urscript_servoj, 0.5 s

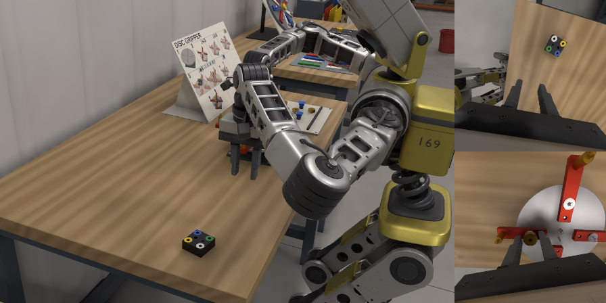R joints 102 21 -98 102 -80 84 -116, 398 -30 93, 0 0 -100, 27 -96 0, 34. L joints 103 82 -80 131 -73 106 -38, 294 312 164, 0 0 -100, 100 1 0, 33. Torso joints 337. Base. Camera 12 1158 662, 32 -83 -45, -92 -38 5
servoj([1.7723, 0.3643, -1.7017, 1.7844, -1.3974, 1.4741, -2.0180]) # right
rq_move(176) # right
servoj([1.7991, 1.4344, -1.3962, 2.2865, -1.2754, 1.8524, -0.6651]) # left
rq_move(179) # left
set_torso([0.337])
set_base([0.000, 0.000, 0.0000])

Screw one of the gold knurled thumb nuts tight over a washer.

servoj([1.7576, 0.3670, -1.6838, 1.7845, -1.4084, 1.4888, -2.6136]) # right
rq_move(254) # right
set_base([0.000, 0.000, 0.0001])
